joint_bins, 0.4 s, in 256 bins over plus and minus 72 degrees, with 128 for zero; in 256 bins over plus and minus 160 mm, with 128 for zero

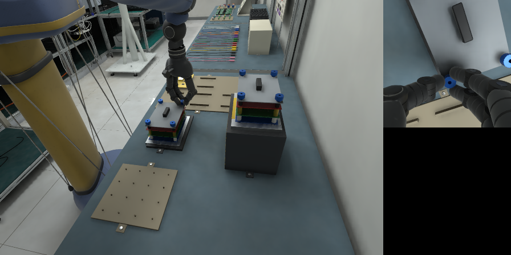R joints 72 55 -98 119 -75 -20 14, 576 -301 105, 1 0 -100, -74 67 -1, 6, tips 0 -15 176, 15 13 178, -15 14 178. Torso joints 893. Base. Camera 570 -1029 538, 3 78 -62, 99 -10 -7

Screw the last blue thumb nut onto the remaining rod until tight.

126 128 131 128 126 128 201 0 128 128 128 128 128 128 128 128 128 127 128 128 128
